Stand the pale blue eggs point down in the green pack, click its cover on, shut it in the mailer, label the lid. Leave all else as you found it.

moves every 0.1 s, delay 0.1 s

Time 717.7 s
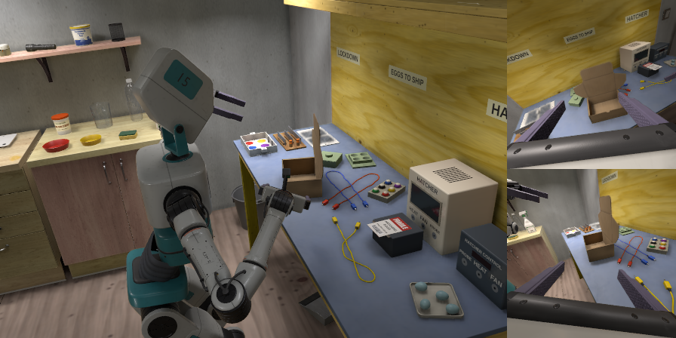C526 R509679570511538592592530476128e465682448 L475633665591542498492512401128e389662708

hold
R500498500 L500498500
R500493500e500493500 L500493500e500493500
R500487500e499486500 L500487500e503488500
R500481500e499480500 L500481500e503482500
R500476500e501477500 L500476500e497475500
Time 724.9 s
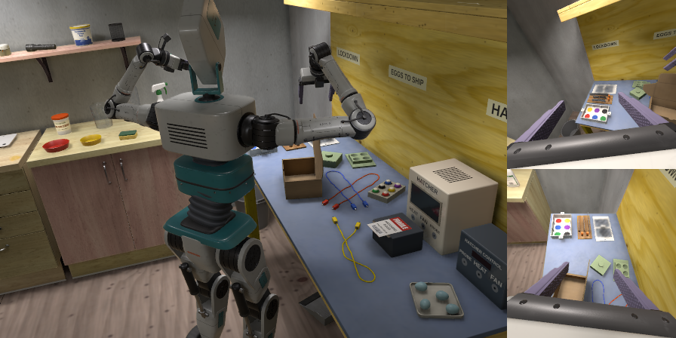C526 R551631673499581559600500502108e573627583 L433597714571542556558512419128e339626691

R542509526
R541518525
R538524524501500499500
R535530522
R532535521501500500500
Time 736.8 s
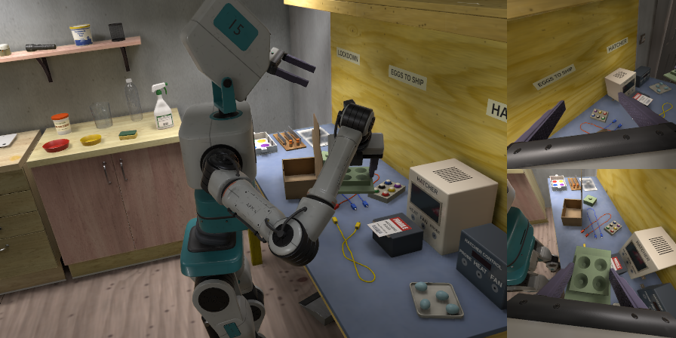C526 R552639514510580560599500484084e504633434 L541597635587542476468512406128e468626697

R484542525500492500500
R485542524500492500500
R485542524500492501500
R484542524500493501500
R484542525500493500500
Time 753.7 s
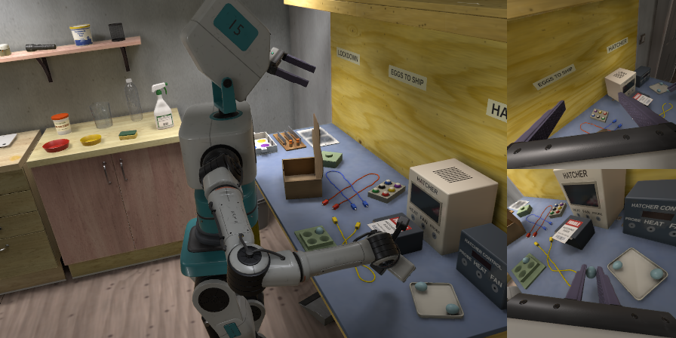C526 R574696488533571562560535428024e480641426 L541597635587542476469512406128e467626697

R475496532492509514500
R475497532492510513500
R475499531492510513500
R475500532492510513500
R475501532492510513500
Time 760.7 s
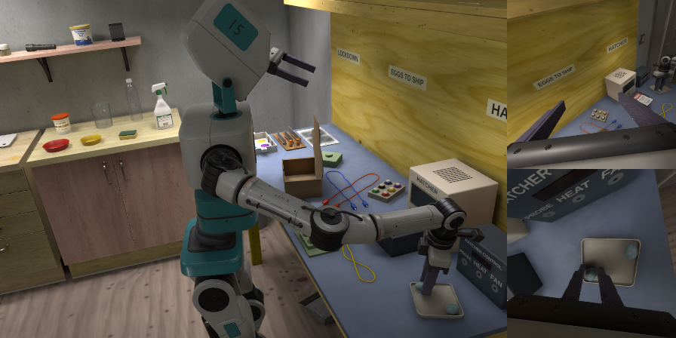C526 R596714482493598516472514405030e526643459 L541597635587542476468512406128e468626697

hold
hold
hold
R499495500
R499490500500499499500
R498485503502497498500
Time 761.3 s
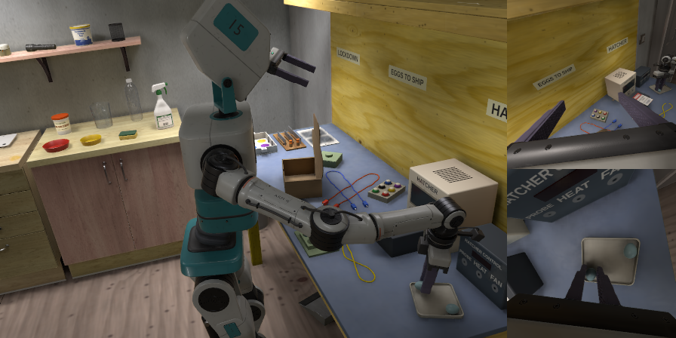C526 R595713482493598516472514405025e526643458 L541597635587542476468512406128e468626697

R495482506503495496500
R492481509505491494500
R488484513507488492500
R486486515507487491500
R485487517508487490500
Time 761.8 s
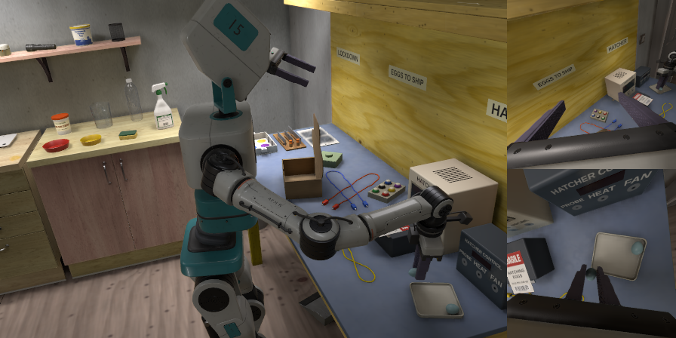C526 R590703487503597525492525404025e517642447 L541597635587542476468512406128e468626697

R484489518508487490500
R484491518507487490500
R484491519507487489500
R483492519507487489500
R482493519507487489500
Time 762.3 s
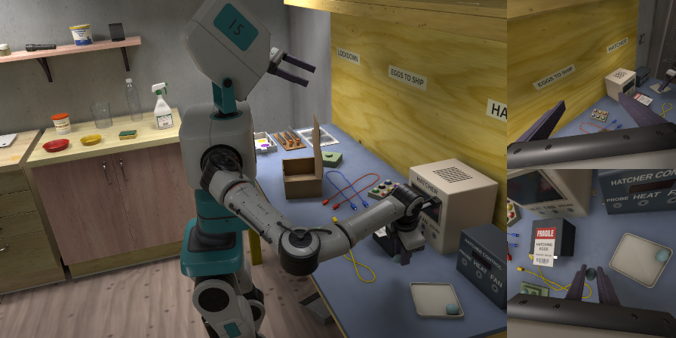C526 R583698497514592538520535408025e507642439 L541597635587542476468512406128e468626697

R481494520507487489500
R481495521507487489500
R481496521507487489500
R481497521507487488500
R480498522507487488500
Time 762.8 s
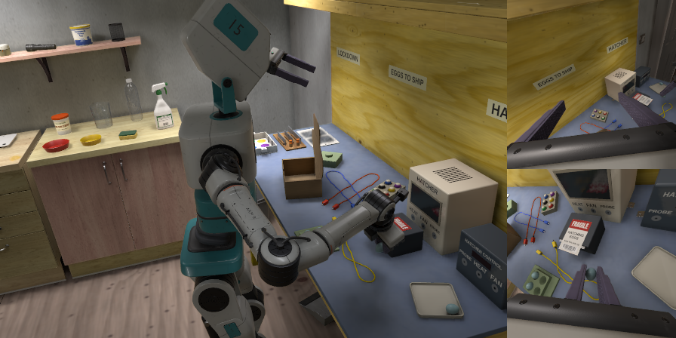C526 R571695510523581554552537423025e494642431 L541597635587542476468512406128e468626697

R479498523506488488500
R479499523506488488500
R479500523507488488500
R478501523508489487500
R477501524508489487500
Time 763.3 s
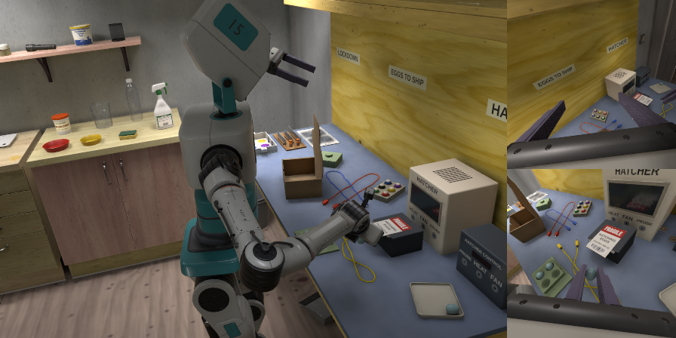C526 R560694523528567569576529442025e485642427 L541597635587542476468512406128e468626697

R477502524507489487500
R477503525507489488500
R476504525508489488500
R475505525509490487500
R475506525509490487500
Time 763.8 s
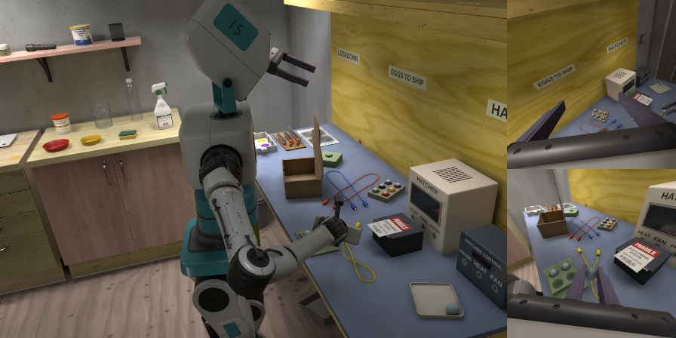C526 R547696537527549583591514462025e480645427 L541597635587542476468512406128e468626697

R476508524509490488500
R478509521508491489500
R483507515506494491500
R489505510504496494500
R494503505502498497500
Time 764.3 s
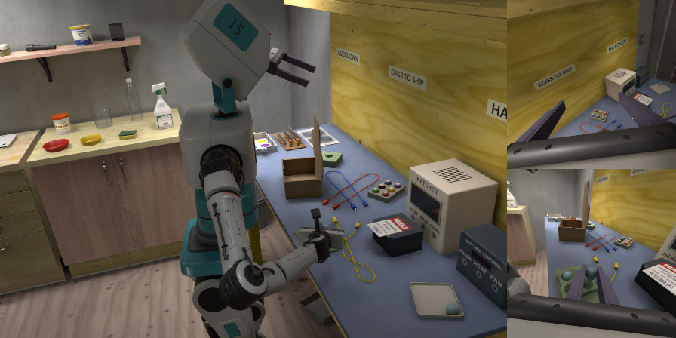C526 R537700547523534591597501475025e476655430 L541597635587542476468512406128e468626697

hold
hold
hold
R500506500
R500512500
R501516500
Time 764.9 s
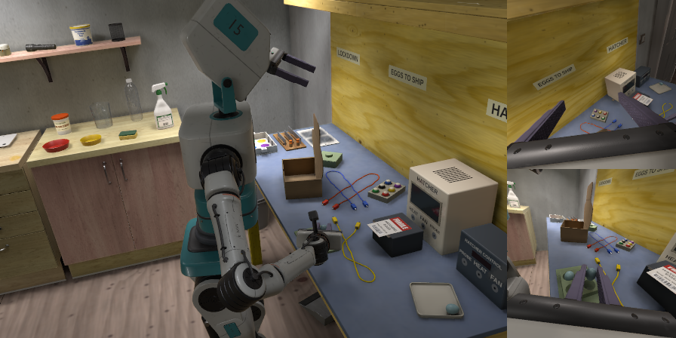C526 R536702548522533592597500476025e474659431 L541597635587542476468512406128e468626697

R501517499500500500507
R500514499
R500508500
R501503500
R500501500
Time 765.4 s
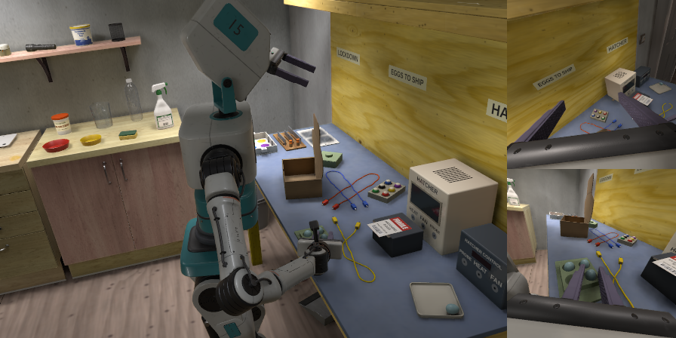C526 R537709547522533592597500476032e473663433 L541597635587542476468512406128e468626697

hold
hold
hold
hold
R501495499499499500500
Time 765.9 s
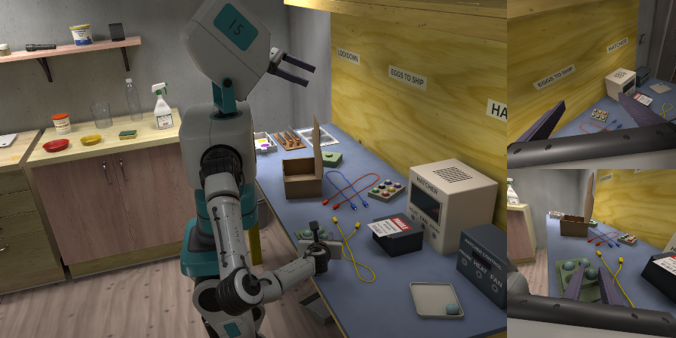C526 R537709547522533592597500476032e473663433 L541597635587542476468512406128e468626697

R502489497497497500500
R508484490495495499500
R515481481494493499500
R523484471492491498500
R528489465490489497500
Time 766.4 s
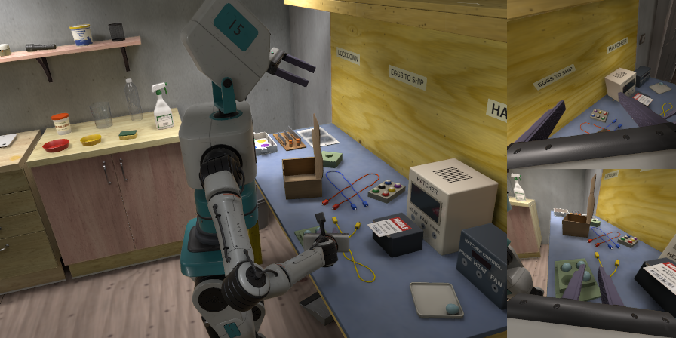C526 R540702543516539591599498483032e477656431 L541597635587542476469512406128e468626697

R530493463488488496500
R530496463488487495500
R528499465488487494500e525497508
R526501467488487493500e526496509
R525502468487487492500
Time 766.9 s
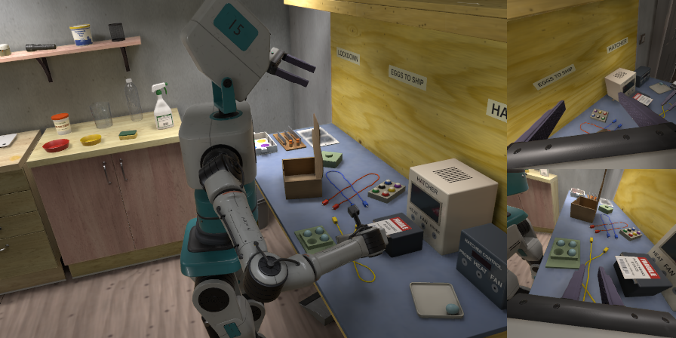C526 R557699520499559581599488510032e492652433 L541597635587542476469512406128e467626697

R524502470488487492500
R524502471488487491500
R523503472488487491500
R522503473488487491500
R521503474488487491500
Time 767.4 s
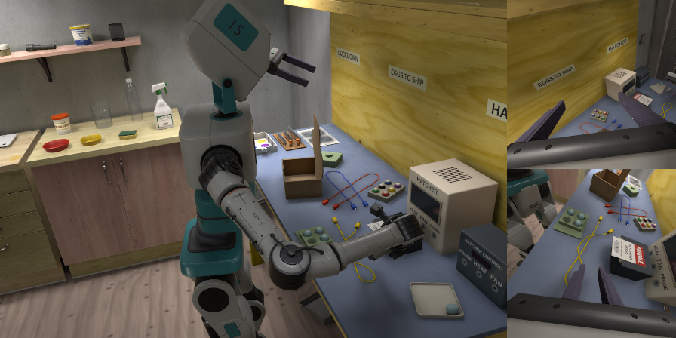C526 R570700504491577564590478539032e505650440 L541597635587542476469512406128e467626697

R520503475489488491500
R519503476489487492500
R519504476488487492500
R519503477488487492500
R518503478488487492500
